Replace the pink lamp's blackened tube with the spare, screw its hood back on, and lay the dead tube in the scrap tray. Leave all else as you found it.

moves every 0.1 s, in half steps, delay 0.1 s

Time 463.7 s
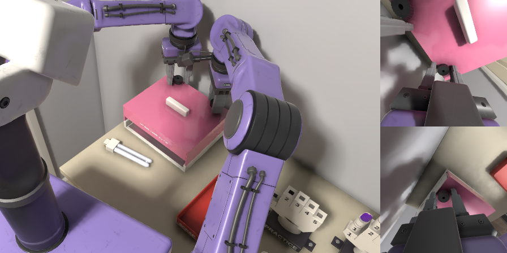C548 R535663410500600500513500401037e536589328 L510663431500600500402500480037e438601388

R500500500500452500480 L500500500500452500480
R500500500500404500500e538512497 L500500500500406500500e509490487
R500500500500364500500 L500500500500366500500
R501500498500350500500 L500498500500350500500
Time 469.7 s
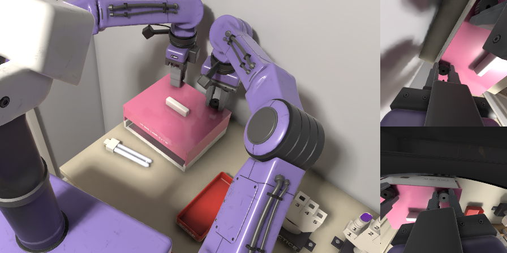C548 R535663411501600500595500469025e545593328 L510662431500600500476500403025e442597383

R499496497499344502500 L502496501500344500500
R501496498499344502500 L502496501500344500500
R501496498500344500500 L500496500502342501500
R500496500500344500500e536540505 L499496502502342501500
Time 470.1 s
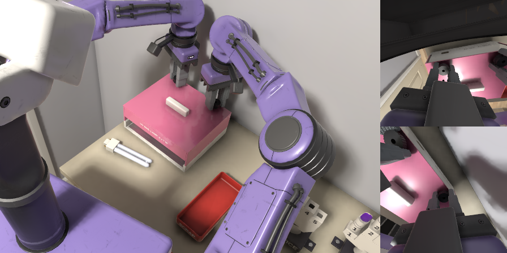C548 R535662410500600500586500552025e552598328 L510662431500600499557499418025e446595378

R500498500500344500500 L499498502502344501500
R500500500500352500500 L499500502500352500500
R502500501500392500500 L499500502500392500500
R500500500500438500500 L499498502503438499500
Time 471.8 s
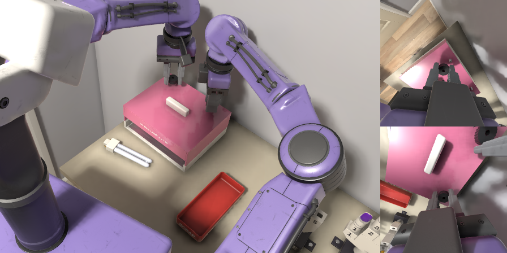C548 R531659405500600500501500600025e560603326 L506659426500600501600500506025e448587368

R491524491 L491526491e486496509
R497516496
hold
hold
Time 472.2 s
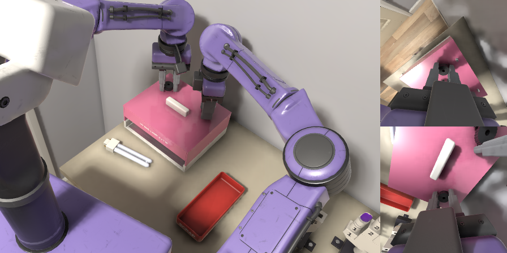C548 R529663403500600500501500600025e561604325 L504663424500600500600500506025e445585368

hold
hold
R500500500500500500516 L500500500500500500517
hold
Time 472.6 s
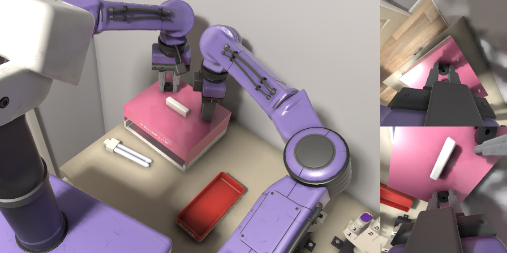C548 R529663403500600500501500600026e561604325 L504663423500600500600500506025e444585369

hold
hold
R500494500 L500494500
R497468501500502500500 L500468500
R493436501500506500500 L498434504500502500500
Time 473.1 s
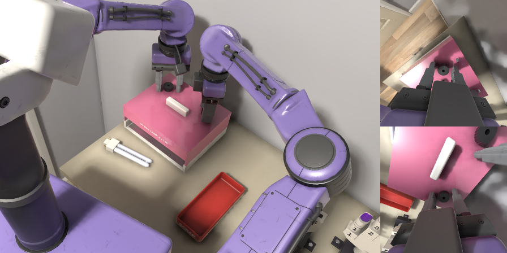C548 R529663403500600500501500600041e562604325 L504663423500600500600500506042e444585369

R483408502500516500500 L492404516500512500500
R471396503500528500500 L481390528500522500500
R459412505500540500500 L469410547500534500500
R453436507500548500500e449466507 L462440559500544500500
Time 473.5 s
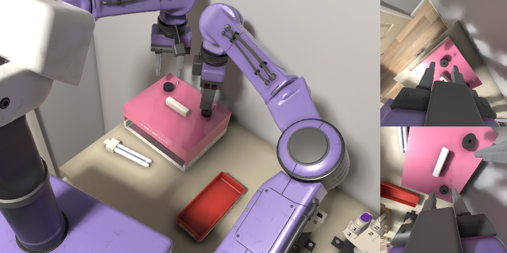C548 R527649403500600500511500599041e557598325 L502649426500600500600500499042e442584368

R449464507500552500500 L457474568498550499500
R449484507500552500500 L458496571500552500500
R449506507500552500500 L458510571500552500500
R451526508500552500500 L456518570500552500500
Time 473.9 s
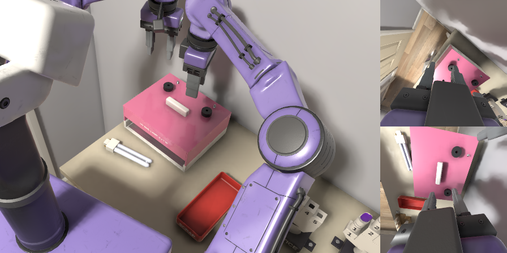C548 R519643404500600500538500593041e549593325 L496644436500600500596500473042e438586375

R453558507500548500500 L458522566500550500500
R461584506500540500500 L461522561502544501500
R473598504500528500500e499520520 L475516543502532501500
R486592501 L485510524
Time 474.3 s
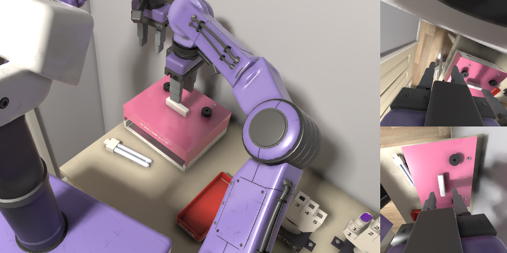C548 R511652405500600500560500580041e544592328 L489647447500600500586500448042e435592382

R494566499 L495502509
R499536497
hold
L500500500500500500500
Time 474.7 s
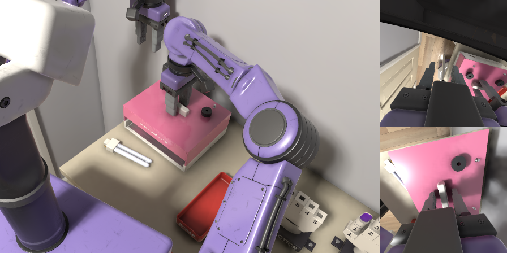C548 R510663405500600500563500577041e545595330 L488648449500600500583500444042e435593384

R500502500 L500500500
hold
hold
hold
R500498500500500500466
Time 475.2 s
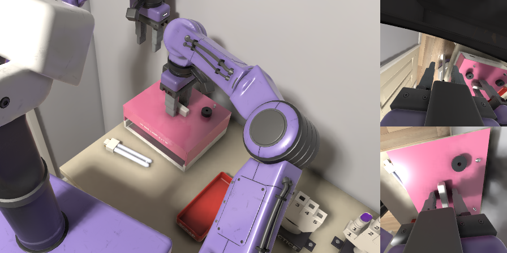C548 R510663405500600500563500577041e545596330 L488648449500600500583500444042e435593384

hold
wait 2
R500498500
R500486500
R500470500
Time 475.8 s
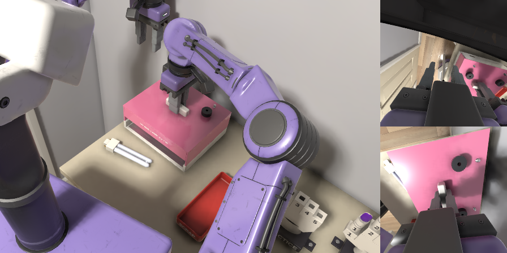C548 R510663405500600500563500577015e545595330 L488648449500600500583500444042e435593384

R498444499
R498422499
R499408497
R500402496
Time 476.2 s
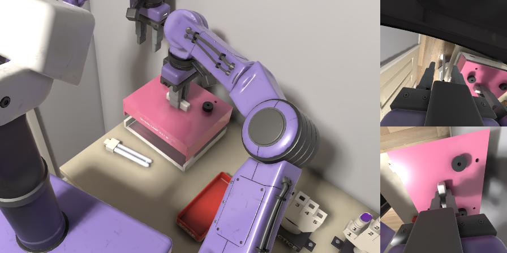C548 R510656406500600500563500577015e544593329 L488648449500600500583500444042e435593384

R500412482e493476478
R499426468
R499454445
R499476429
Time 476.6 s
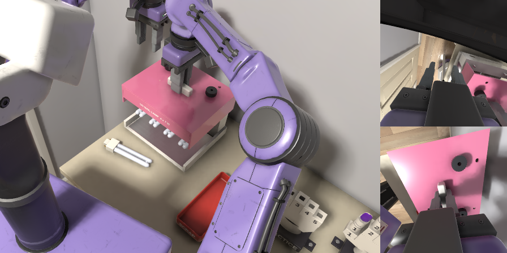C548 R510642404500600500563500577015e542589326 L488648449500600500583500444042e435594384

R500496405
R499508386
R499516368e561470406
R499520357e562478399
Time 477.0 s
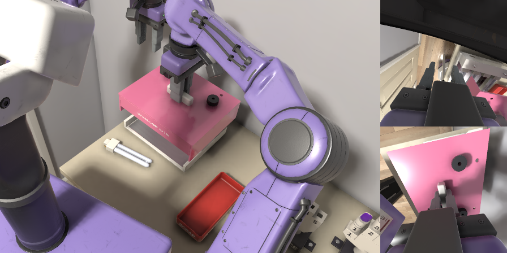C548 R510640391500600501563499577015e548583315 L488648449500600500583500444042e435594384

R498522350e559484396
R497522347e552490392
R497522347e551500394
R497522351e561520406
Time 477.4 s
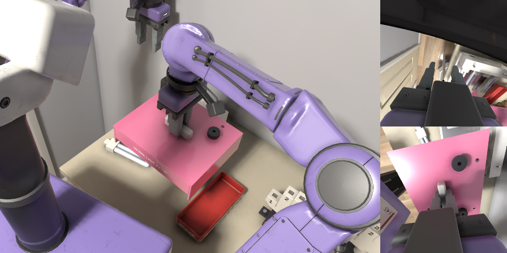C548 R510643368500600501563499577015e558580299 L488648449500600500583500444042e435593384

R498522366e568538427
R500524385e561542444
R501534408e547536459
R499548429e532528469
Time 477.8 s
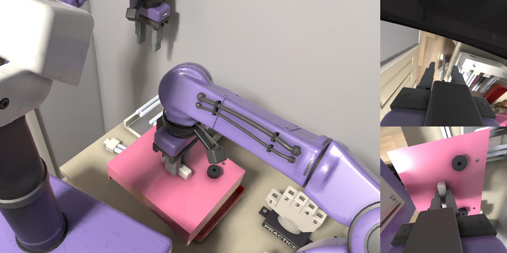C548 R509647346500600501563499577015e567584285 L488648449500600500583500444042e435594384

R497566453e523522490
R499578472e518520509
R500586487e514518525
R498588495e510516532
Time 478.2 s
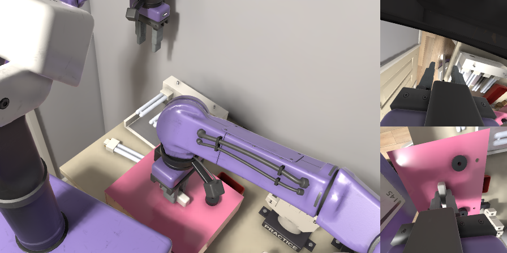C548 R509656337500600500563500577015e572588282 L488648449500600500583500444042e435593384

R499574497
R499554497
hold
hold
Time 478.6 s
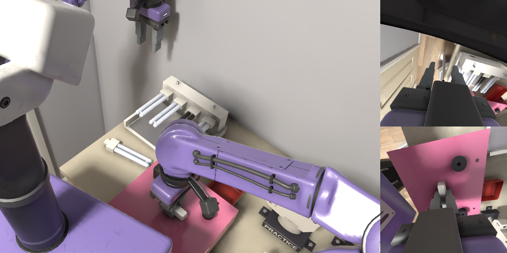C548 R509669336500600500563500577015e573591287 L488648449500600500583500444042e435593384

R500502500500502500500
hold
hold
hold
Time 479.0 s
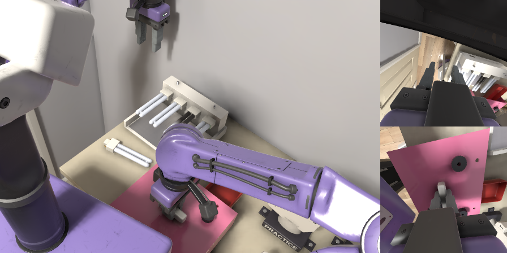C548 R509671336500600500564500577015e573591288 L488648449500600500583500444042e435593384

R500500500500500500525 L500500500500500500510
hold
hold
hold
R500482500 L511496492497520494500
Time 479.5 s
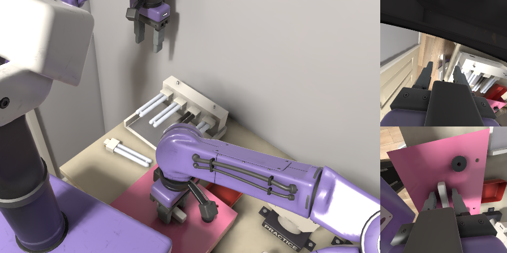C548 R509671336500600500564500577040e573591288 L488648449500600500583500444052e435593384

R499452502 L529492475491552484500
R501416512500506500500 L548486460485584472500
R502388526500516500500e479474471 L559482448486606463500
R508386554500534500500e469466490 L566480444489614456500
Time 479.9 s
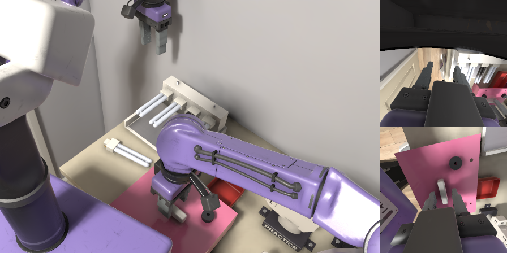C548 R510663337500600500565500576040e573590285 L493647445508599494563490423052e433594385

R513402586500554500500e457460518 L566482444493616449500
R520434617500572500500e444458545 L567486445498616444500
R523466636500584500500e438462567 L567492445504614441500
R525490646500590500500e433468580 L565510446509610437500
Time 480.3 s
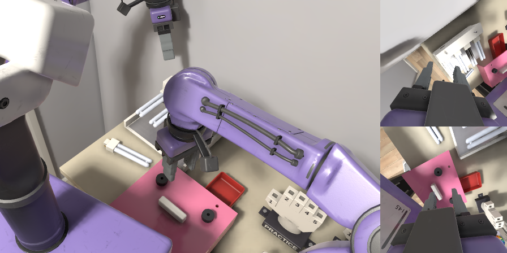C548 R512648350500600500584500554040e567584286 L504644436526594479500478402052e430596389

R527502650501592498500e430476590 L565532446515604433500
R526508652501594498500e427486595 L554554454513586441500
R525510654501594498500e424498600 L537570468512558456500
R525512651503592499500e424508600 L520566483506532476500
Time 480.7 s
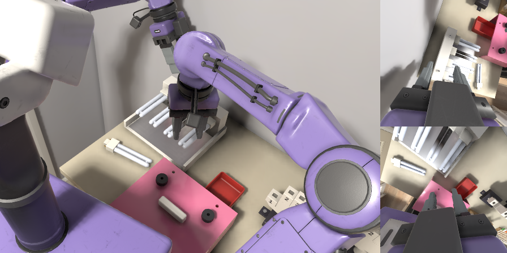C548 R516647374500600499600500507040e556579299 L513649428541584466444494417052e426602394

R525514646503590499500e426520601 L508544493504514488500
R524524639503586499500e431534601 L504522497
R522540629503580499500e438548601 L501508498
R518560607503566499500e452552588
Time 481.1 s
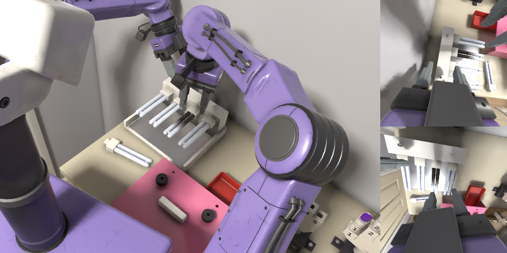C548 R519650397500600499591500459040e544582315 L515656426544582463436500423052e424606396

R512574576503546499500e470548566
R508570545503528499500e487534543
R503550520
hold
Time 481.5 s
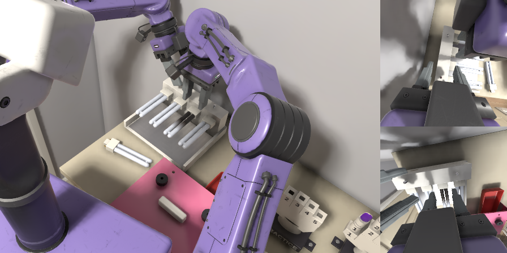C548 R521660409500600500578500437040e538589327 L515656427544582464436500423052e424606396

hold
R500504500
hold
hold
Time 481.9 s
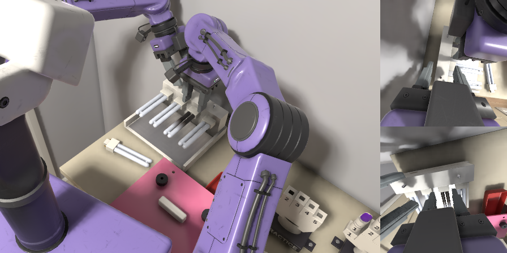C548 R521662409500600500577500436040e538590328 L515656426544582464436500423052e424606396

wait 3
R500526500 L498524499
R500550500 L498548499
R498562499 L498560499
R498554499 L498550499
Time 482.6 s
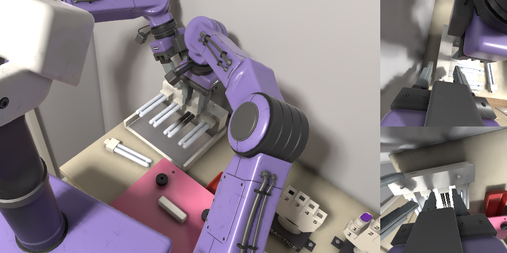C548 R521665409500600500577500436040e538591329 L515659426544582464436500423052e423607397

R498534499 L498532499
hold
hold
L500502500
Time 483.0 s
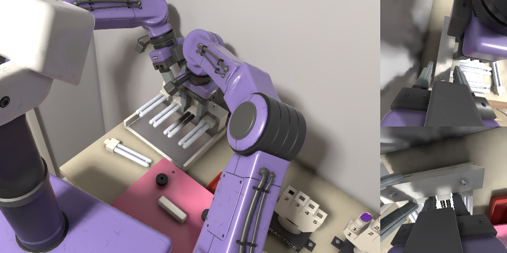C548 R521672409500600500577500436040e538593330 L515666426544582464436500423052e423609398

hold
hold
R500500500500500500475 L501500498500500500473
hold
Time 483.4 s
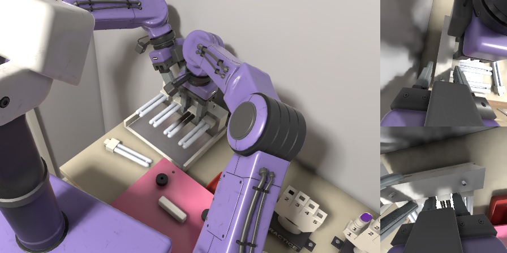C548 R521672409500600500577500436040e538593330 L515666426544582464436500423052e423609398

R500500500
hold
L501502498
L501510498
R498500499 L501514498
R497500496 L501516498
R495500493 L500516500
R490500488 L502518501
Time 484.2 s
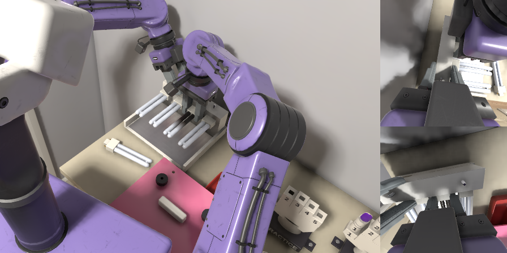C548 R521672409500600500577500437031e538593331 L515666426544582464437500423038e423609398

R484500483 L503518504
R486500484 L506518505
R486500484
R488500485
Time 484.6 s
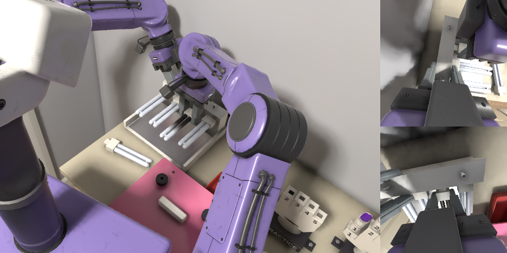C548 R519672406500600501577500436031e538591329 L515666426545582464436500423038e423609398

R490502488 L503516504
L502516501
R498502499 L500516500
hold
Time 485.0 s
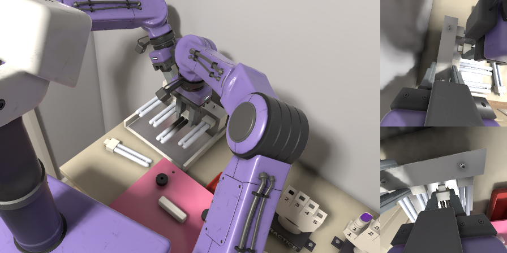C548 R517672404500600501577500437031e538589328 L515666426545582464436500423038e424609398

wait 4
R503502504
hold
hold
hold
R503472504
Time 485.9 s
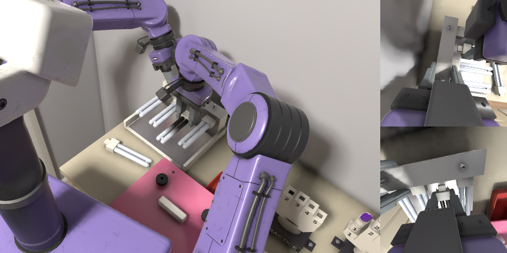C548 R517672404500600501577500436031e538589328 L515666426545582464437501423038e423609398

R505440503e503488486
R517406498500504500500e506476471
R533394488500508500500e513470462
R565410475499516497500e523468451
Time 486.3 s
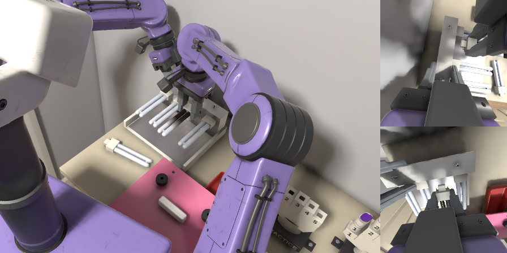C548 R518663404500600501577500436031e538587326 L515666426545582464437501423038e423609398

R593440465499522497500
R614482456499528497500
R622516453501530498500
R622548453501530498500
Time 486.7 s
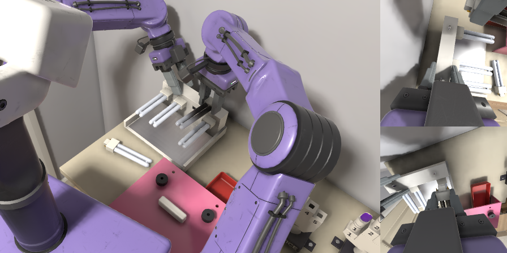C548 R532653398501600501568500427031e543583317 L515666426545582464436501423038e423609398

R614572456501528498500e555504464
R596598464501522498500e550516481
R574616471501518498500e544524498
R548624482e533530515
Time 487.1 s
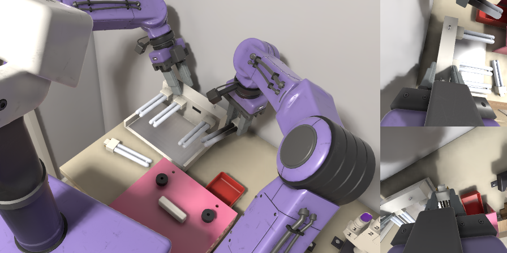C548 R549665391502600502557500418031e551582311 L515666426545582464436501423038e423609398

R528622490
R513598498500502500500
R504570500
R502540501
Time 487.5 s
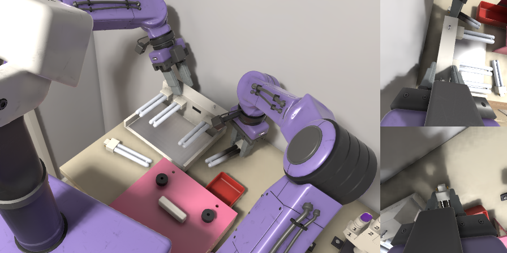C548 R554682389503600502554500416031e556587314 L515666426545582464437501423038e423609398

hold
hold
hold
hold
R501502503500500500517
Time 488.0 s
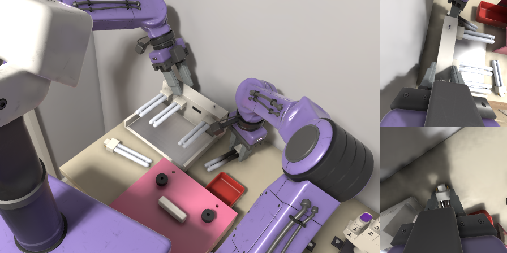C548 R554686389503600502554500416031e556589316 L515666426545582464437501423038e423609398

hold
hold
hold
R501496503
R501470503
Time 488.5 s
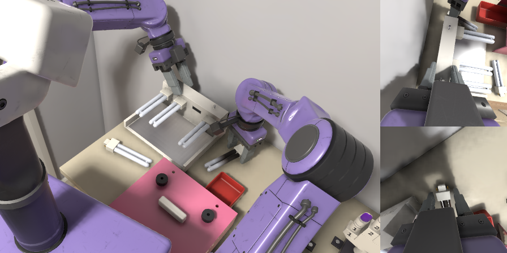C548 R554686389503600502554500416048e556589316 L515666426545582464436501423038e423609398

R498436504500498500500
R486402501499488502500e494472465
R465384502497474501500e490468463
R432390500497450501500e487474468
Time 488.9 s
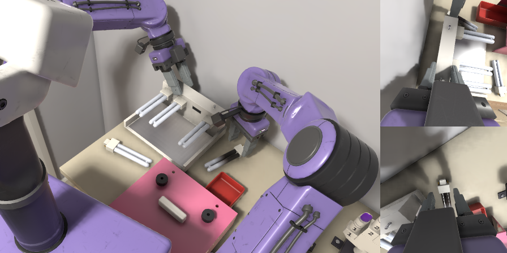C548 R553676389503600502556500417048e555586313 L515666426545582464436501423038e423609398

R402408501497428501500e485478481
R377440498497408501500e486490497
R360466499497396501500e486498513
R353484500497390501500e484506526
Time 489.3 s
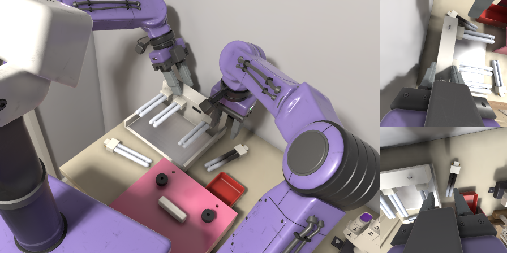C548 R537661389502600502584500445048e553582309 L515666426545582464436501423038e423609398

R351492500497390501500e481512535
R350496498499390502500e478516542
R350496498499388502500e473520547
R350496498499388502500e468522551
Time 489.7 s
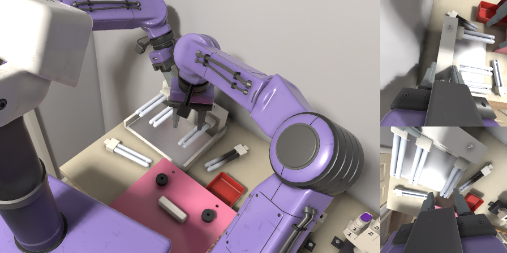C548 R514659388501600502600499503048e550583314 L515666426545582464436501423038e423609398

R349498499501388503500e460526558
R352504499501392503500e457532561
R356516499500396504500
R372542498501406503500
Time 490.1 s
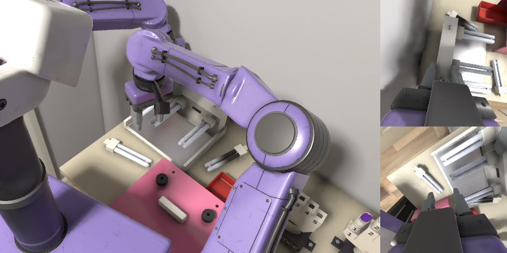C548 R489659388499600502580500560048e544587323 L515666426545582464436501423038e423609398

R390568499501418503500
R425586501501444503500
R456588502501466503500e483546541
R482566504e496532525
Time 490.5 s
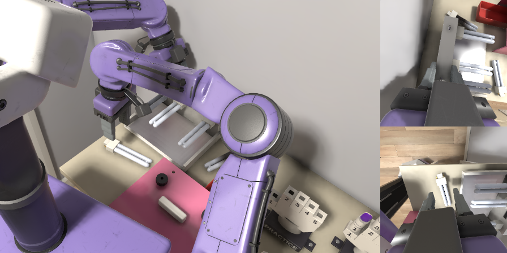C548 R473669387498600501548500588048e536594332 L515666426545582464436501423038e423609398

R495538502e501518514
R499516502
hold
hold
